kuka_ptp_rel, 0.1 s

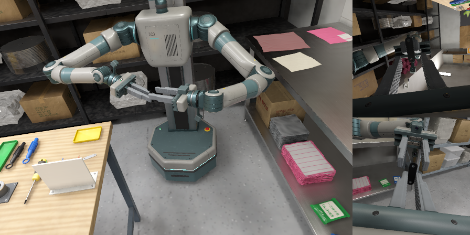R joints 75 48 -78 126 -110 23 14, 567 15 177, 31 91 -28, 95 -33 -1, 15. L joints 65 39 -59 90 -29 68 -74, 575 41 204, -33 -94 -6, 94 -33 0, 41. Torso joints 635. Base. Camera 1381 311 736, -76 -18 -63, -14 98 -12

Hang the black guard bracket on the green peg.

R: PTP_REL {A1 -0.29, A2 1.51, A3 0.73, A4 0.22, A5 -0.81, A6 0.96, A7 1.34}
R: GRIP(0.0)
L: PTP_REL {A1 0.11, A2 0.57, A3 0.54, A4 -1.70, A5 0.49, A6 2.18, A7 -0.47}
L: GRIP(53.4)
